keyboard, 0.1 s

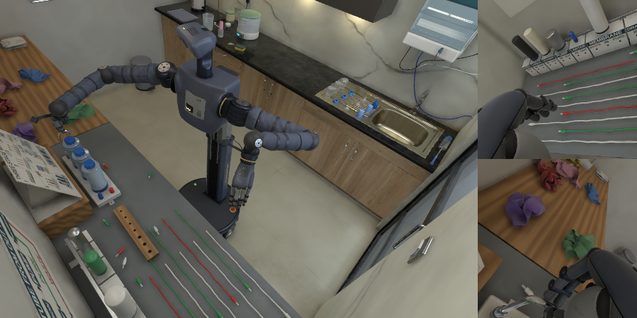R -816 1011 1033, 0 100 0, -71 0 70, 4, tips 15 35 124, 24 54 126, 7 54 126, -10 40 66, -22 39 59. L 82 868 610, 0 100 0, 27 0 96, 96, tips 15 12 123, 21 -106 124, 4 -106 125, -13 -107 122, -28 -104 102. Base. Camera 2079, 8 74 67, 99 -11 0

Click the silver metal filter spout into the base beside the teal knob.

R> f1 x4 thumb 0 3 -1 index 0 -2 0 middle 0 -1 0 ring 0 0 -1
